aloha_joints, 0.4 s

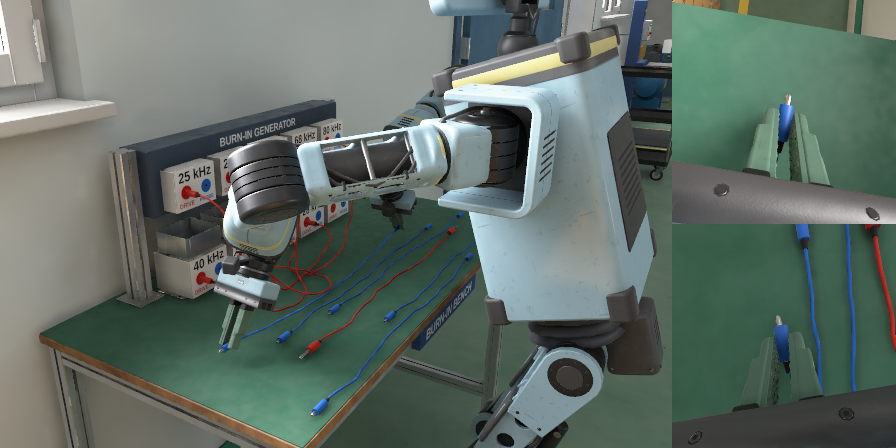R joints 109 32 -125 109 -108 86 -12, 418 -270 50, 4 -50 -86, -100 -6 0, 11. L joints 108 57 -124 110 -121 83 -32, 417 423 48, 4 50 -86, 100 -8 0, 11. Torso joints 472. Base. Camera -240 1129 624, 49 -80 -35, -85 -52 0
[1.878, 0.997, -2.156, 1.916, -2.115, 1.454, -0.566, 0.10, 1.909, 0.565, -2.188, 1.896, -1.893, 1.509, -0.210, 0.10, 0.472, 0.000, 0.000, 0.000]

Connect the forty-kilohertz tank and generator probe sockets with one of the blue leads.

[1.937, 1.199, -2.131, 2.221, -2.216, 1.555, -0.725, 0.00, 2.023, 0.636, -2.206, 2.216, -1.928, 1.586, -0.230, 0.00, 0.472, 0.000, 0.000, 0.000]
